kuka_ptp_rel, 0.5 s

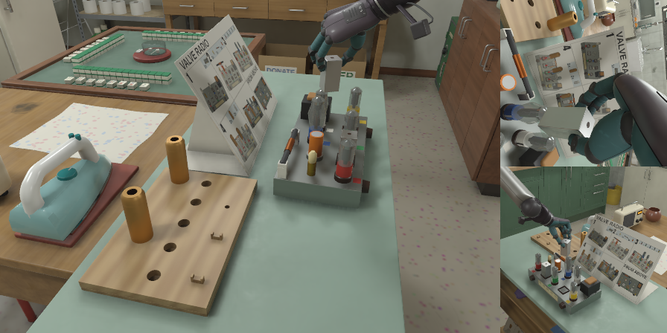R joints 23 31 -22 109 -84 -31 24, 505 -304 249, 20 -46 -86, 92 40 0, 28, tips 15 26 124, 24 69 125, 6 69 125, -10 43 56, -22 41 51. Torso joints 754. Base. Camera 476 513 525, 21 -80 -56, -97 -24 -1

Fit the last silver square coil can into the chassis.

PTP_REL {A1 -0.07, A2 12.02, A3 -4.33, A4 1.72, A5 31.12, A6 -1.41, A7 -18.41}
GRIP(13.3)
